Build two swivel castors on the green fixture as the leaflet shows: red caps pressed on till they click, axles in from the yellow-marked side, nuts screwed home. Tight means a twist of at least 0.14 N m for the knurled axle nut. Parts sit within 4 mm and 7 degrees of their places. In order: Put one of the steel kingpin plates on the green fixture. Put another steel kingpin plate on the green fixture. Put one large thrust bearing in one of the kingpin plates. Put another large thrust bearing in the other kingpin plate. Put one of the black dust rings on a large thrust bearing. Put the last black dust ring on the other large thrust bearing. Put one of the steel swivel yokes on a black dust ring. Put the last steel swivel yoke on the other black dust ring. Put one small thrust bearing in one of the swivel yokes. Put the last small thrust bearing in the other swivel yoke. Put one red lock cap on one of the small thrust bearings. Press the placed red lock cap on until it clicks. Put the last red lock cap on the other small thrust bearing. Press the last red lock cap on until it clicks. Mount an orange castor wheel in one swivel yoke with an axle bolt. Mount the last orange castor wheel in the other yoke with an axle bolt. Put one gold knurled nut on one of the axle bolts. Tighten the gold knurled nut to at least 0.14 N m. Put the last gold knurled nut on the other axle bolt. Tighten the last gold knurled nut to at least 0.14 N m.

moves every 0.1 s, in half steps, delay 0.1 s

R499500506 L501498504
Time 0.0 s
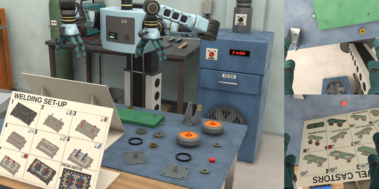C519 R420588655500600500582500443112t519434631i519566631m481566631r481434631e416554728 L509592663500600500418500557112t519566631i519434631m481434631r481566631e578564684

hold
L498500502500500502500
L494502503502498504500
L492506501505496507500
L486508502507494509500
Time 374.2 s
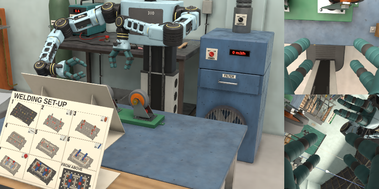C519 R425618700598495480507417556037t518473631i519527631m481526631r481474631e391578771 L473615705492598481408500539060t519538631i519462631m481463631r481537631e536568666

hold
hold
hold
hold
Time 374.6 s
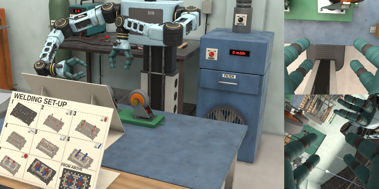C519 R425618700598495480507417556037t518473631i519527631m481526631r481474631e391578771 L473615705492598481408500539060t519538631i519462631m481463631r481537631e535568666

hold
hold
hold
hold
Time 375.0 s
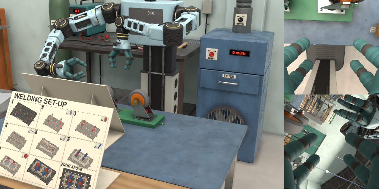C519 R425618700598495480507417556037t518473631i519527631m481526631r481474631e391578771 L473615705492598481408500539060t519538631i519462631m481463631r481537631e535568666

done
